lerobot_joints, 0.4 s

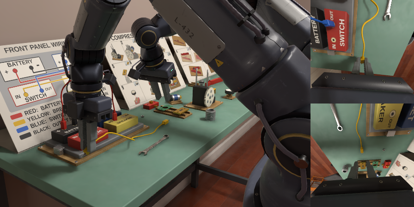R joints -1 53 30 79 -64 86 -43, 542 -153 100, 2 -42 -91, 100 4 0, 24. L joints -1 43 8 88 -34 58 -59, 527 178 62, 0 5 -100, -100 -4 0, 11. Torso joints 525. Base. Camera 16 619 374, 56 -77 -30, -81 -58 0
{"right_j1.pos": -0.7, "right_j2.pos": 53.3, "right_j3.pos": 30.0, "right_j4.pos": 78.8, "right_j5.pos": -64.0, "right_j6.pos": 86.4, "right_j7.pos": -43.3, "right_grip.pos": 22, "left_j1.pos": -1.1, "left_j2.pos": 43.1, "left_j3.pos": 8.3, "left_j4.pos": 87.7, "left_j5.pos": -34.5, "left_j6.pos": 57.5, "left_j7.pos": -59.4, "left_grip.pos": 10, "t1.pos": 524.6, "forward.pos": 0.0, "left.pos": 0.0, "turn_left.pos": 0.0}

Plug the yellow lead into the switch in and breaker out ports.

{"right_j1.pos": -7.8, "right_j2.pos": 60.1, "right_j3.pos": 25.4, "right_j4.pos": 75.3, "right_j5.pos": -67.8, "right_j6.pos": 91.1, "right_j7.pos": -38.5, "right_grip.pos": 22, "left_j1.pos": 7.7, "left_j2.pos": 40.5, "left_j3.pos": 15.5, "left_j4.pos": 87.6, "left_j5.pos": -24.6, "left_j6.pos": 55.6, "left_j7.pos": -69.0, "left_grip.pos": 0, "t1.pos": 524.7, "forward.pos": 0.0, "left.pos": 0.1, "turn_left.pos": 0.0}
